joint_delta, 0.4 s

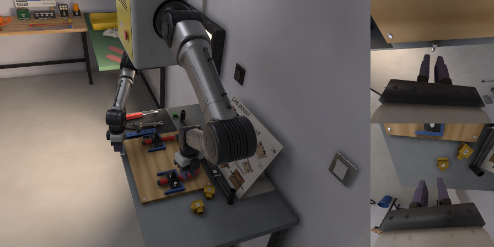R joints -4 73 -82 132 5 -59 -19, 57 -320 206, 0 0 -100, 97 24 0, 23. L joints -5 22 -112 89 -13 -72 -80, -139 77 52, 0 0 -100, -26 -97 0, 14. Torso joints 706. Base. Camera -269 -1032 993, 32 75 -58, 93 -35 6

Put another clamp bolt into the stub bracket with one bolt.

L499477499422500560502500 B500500500
